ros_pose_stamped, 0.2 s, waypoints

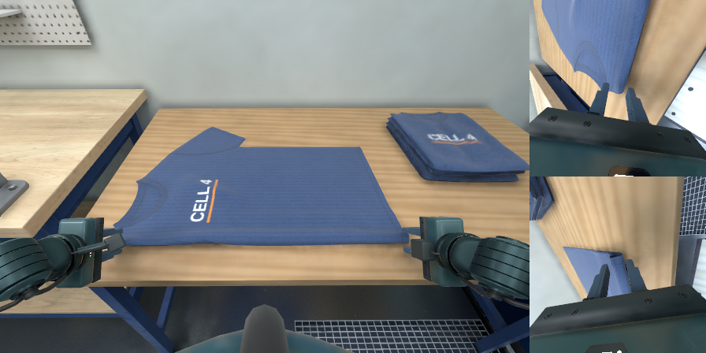R 409 -312 838, 67 -1 -74, -74 -1 -67, 31. L 407 319 838, 67 -1 -74, -74 -1 -67, 31. Base. Head 0 42. Camera 113 0 1290, 74 0 -67, 0 -100 0
right_pose: {position: {x: 0.4094, y: -0.3121, z: 0.8378}, orientation: {x: -0.661, y: 0.657, z: -0.258, w: 0.252}}
right_gripper: {position: 0.0306}
left_pose: {position: {x: 0.4066, y: 0.3189, z: 0.8384}, orientation: {x: -0.661, y: 0.658, z: -0.258, w: 0.251}}
left_gripper: {position: 0.0309}
base: {forward: 0.0000, left: 0.0000, turn_left: 0.000}
head: {pan: -0.001, tilt: 0.735}

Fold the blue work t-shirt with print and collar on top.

right_pose: {position: {x: 0.4037, y: -0.3131, z: 0.8451}, orientation: {x: -0.663, y: 0.664, z: -0.248, w: 0.240}}
right_gripper: {position: 0.0336}
left_pose: {position: {x: 0.4009, y: 0.3200, z: 0.8457}, orientation: {x: -0.666, y: 0.663, z: -0.246, w: 0.240}}
left_gripper: {position: 0.0339}
base: {forward: -0.0001, left: 0.0000, turn_left: 0.000}
